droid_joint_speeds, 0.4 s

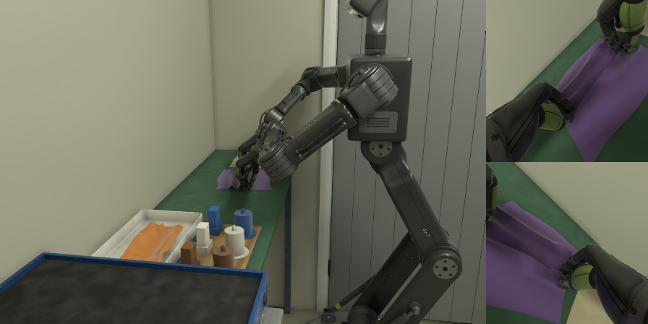R joints 80 59 -112 114 31 -49 77, 466 -239 18, 0 0 -100, 99 11 0, 1, tips 15 37 126, 24 55 126, 7 52 127, -10 40 66, -22 39 59. L joints 52 14 -82 103 17 -86 76, 432 -49 18, 0 -1 -100, -99 15 0, 0, tips 15 -39 125, 24 -54 126, 6 -52 126, -10 -40 66, -21 -39 60. Torso joints 479. Base. Camera 165 1433 532, 18 -94 -28, -98 -18 -2

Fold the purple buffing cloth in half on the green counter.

[-0.01, 0.00, 0.00, -0.01, -0.01, 0.00, 0.01, 1.00, 0.008, 0.067, -0.034, -0.008, -0.031, -0.017, -0.006, -0.033, -0.022, 0.000, 0.000, -0.007, 0.002, 0.000, -0.006, 0.00, 0.00, 0.00, 0.00, 0.00, 0.00, 0.00, 1.00, 0.003, -0.017, -0.007, -0.003, 0.011, -0.003, -0.002, 0.010, -0.004, 0.000, 0.000, 0.000, 0.000, 0.000, 0.000, 0.000, 0.000, 0.000, 0.000]
